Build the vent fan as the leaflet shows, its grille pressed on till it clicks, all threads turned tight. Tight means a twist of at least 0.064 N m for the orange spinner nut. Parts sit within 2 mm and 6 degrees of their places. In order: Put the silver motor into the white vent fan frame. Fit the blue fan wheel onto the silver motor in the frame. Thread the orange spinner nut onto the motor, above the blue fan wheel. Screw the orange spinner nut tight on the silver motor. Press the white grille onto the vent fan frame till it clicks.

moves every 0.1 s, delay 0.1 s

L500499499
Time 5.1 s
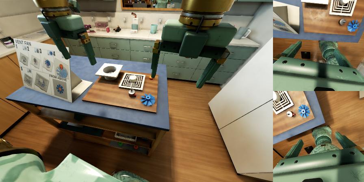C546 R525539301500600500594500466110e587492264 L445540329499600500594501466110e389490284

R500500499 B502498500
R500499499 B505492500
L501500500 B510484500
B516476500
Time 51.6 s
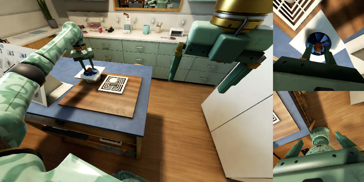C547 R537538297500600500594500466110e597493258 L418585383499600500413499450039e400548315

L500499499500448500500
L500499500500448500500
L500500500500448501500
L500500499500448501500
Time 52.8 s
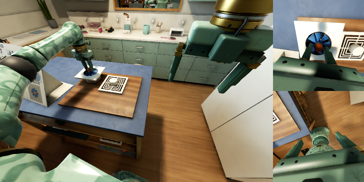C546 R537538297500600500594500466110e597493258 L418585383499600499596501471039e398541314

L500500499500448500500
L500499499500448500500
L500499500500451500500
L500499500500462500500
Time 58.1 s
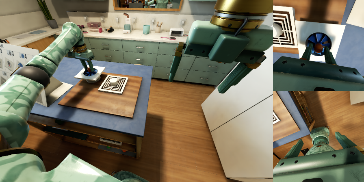C547 R537538297500600500594500466110e597493258 L418586383499600499403500524039e402551315

L500499499500446501500
L500499499500446501500
L500500499500446500500
L500499500499446500500
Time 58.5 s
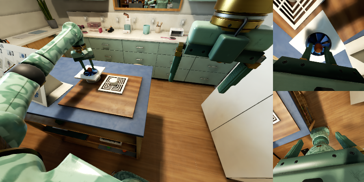C547 R537538297500600500594500466110e597493258 L418586383499600499415499447039e400548315

L500499500499446500500
L500499499500446501500
L500500499500445501500
L500499499499446500500
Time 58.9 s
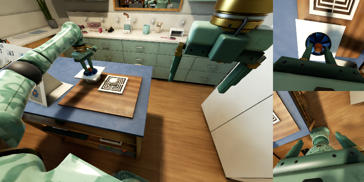C547 R537538297500600500594500466110e597493258 L418586383499600499480499402039e399545314

L500499499499446500500
L499499500500446500500
L500499500500446500500
L500500499499446500500
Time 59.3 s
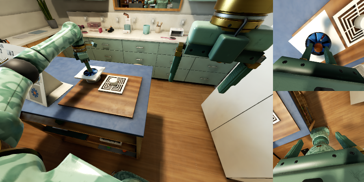C547 R537538297500600500594500466110e597493258 L418586383500600499557500418039e398543314

L500500499499446501500
L500499499499446501500
L500498499500446500500
L500499499500446500500
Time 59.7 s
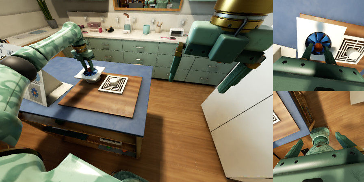C547 R537539297500600500594500466110e597493258 L418586383499600499599500485039e398541314

L500499500500448500500
L500500500500460500500
L500499499500475500461
L500499499500488500500
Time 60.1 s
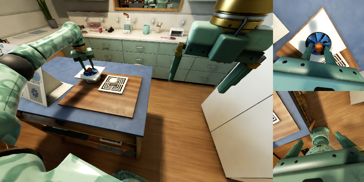C547 R537539297500600500594500466110e597493258 L418586383500600499587501549039e397539314

hold
hold
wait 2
L500501499500507500500
L500504499500518500500
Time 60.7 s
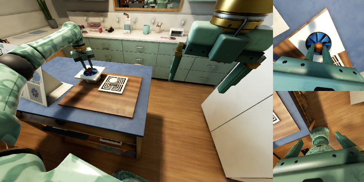C547 R537539297500600500594500466110e597493258 L418585383500600499584501554026e397539314

L500507499500530500500
L500508500500542500500
L500508500499550500500
L500508500499552500500
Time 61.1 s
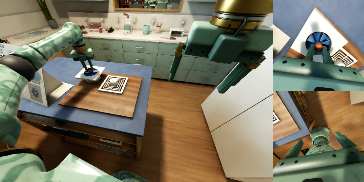C546 R537539297500600501594500466110e597493258 L418586383499600500599501516026e397540314

L500508500500552500500
L500508500500552500500
L500508500499552500500
L500507500499552500500
